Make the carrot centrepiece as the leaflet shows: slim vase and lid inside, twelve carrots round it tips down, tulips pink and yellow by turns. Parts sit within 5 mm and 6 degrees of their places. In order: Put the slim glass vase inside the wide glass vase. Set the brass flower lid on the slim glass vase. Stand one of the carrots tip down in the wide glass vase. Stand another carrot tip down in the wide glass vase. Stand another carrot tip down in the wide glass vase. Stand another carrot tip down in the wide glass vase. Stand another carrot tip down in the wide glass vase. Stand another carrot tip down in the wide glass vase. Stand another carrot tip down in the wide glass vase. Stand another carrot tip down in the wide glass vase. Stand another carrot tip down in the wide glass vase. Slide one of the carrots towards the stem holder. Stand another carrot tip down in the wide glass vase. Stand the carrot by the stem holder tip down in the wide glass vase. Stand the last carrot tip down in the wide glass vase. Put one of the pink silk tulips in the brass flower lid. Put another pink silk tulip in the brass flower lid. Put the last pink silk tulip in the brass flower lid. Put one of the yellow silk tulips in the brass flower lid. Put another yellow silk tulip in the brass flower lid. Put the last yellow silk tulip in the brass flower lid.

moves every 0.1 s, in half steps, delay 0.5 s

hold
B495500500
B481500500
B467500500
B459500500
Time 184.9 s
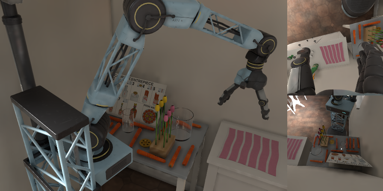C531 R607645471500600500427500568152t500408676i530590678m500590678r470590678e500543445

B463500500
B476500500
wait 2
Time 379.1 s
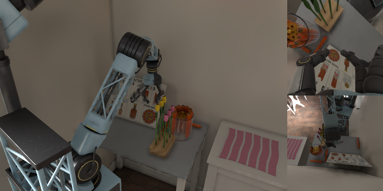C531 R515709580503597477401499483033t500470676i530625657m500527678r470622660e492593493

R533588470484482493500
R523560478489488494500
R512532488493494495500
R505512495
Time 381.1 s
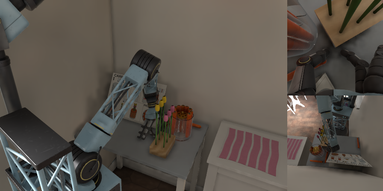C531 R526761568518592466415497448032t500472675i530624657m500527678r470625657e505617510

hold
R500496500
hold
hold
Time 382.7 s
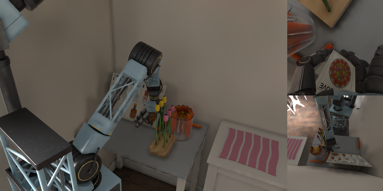C531 R523749581508600498401508488033t500471676i530624657m500527678r470625657e503603497

R498520500
R498538502
R498542502
R500530500
R500518498
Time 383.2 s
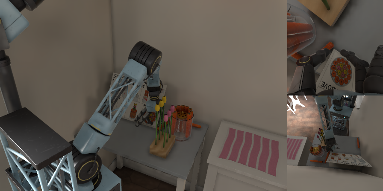C531 R523749581508600499401508488033t500471676i530624657m500527678r470625657e503603497

hold
hold
R492508489
R484506478
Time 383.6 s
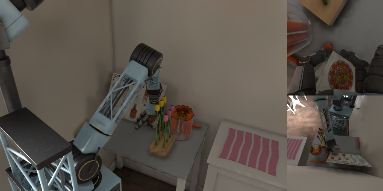C531 R523756582508600499401508488033t500471676i530624657m500527678r470625657e504607501

R478506469
R476506466
R473506464
R471506462t500502500
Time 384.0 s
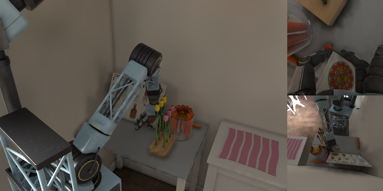C531 R523756582509600499401509488033t500471675i530624657m500527678r470625657e503606501

R473506462
R473506462t500503500
R476504466
R476498466t500501500
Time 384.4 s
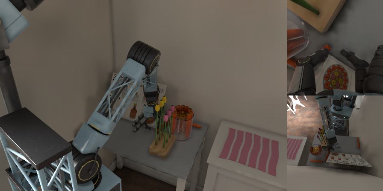C531 R519756576509600500401509488035t500469676i530624657m500527678r470625657e501603499

R474498466
R474500466t500499500
R476500468
R476500466
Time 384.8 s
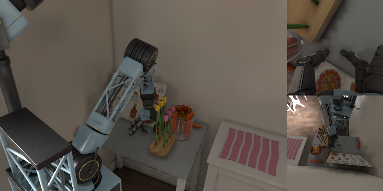C531 R512757568508600499401508488033t500471676i530624657m500527678r470625657e498598496

R474500466
R474500468
R474500468
R476500466
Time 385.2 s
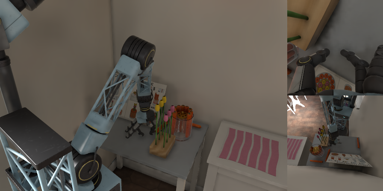C531 R507757561508600499401508488033t500471676i530624657m500527678r470625657e495595493

R476498466
R474500466
R472502468
R471500473
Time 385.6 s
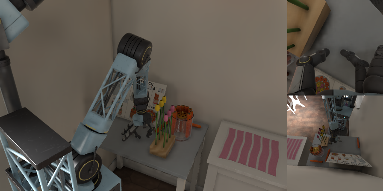C531 R502757554508600499401508488033t500471676i530624657m500527678r470625657e491591491

R471498471
R469500471
R469500473
R469498473
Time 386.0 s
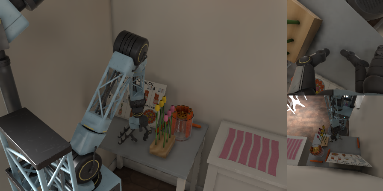C531 R497757547508600499401508488033t500471676i530624657m500527678r470625657e488589489

R474486476
R480472481
R490462490
R497464496
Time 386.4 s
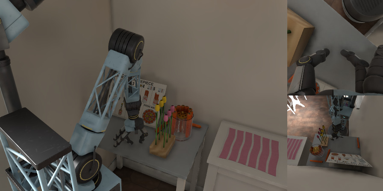C531 R490757541508600499401508488033t500471676i530624657m500527678r470625657e483585488

R500476500
hold
hold
hold
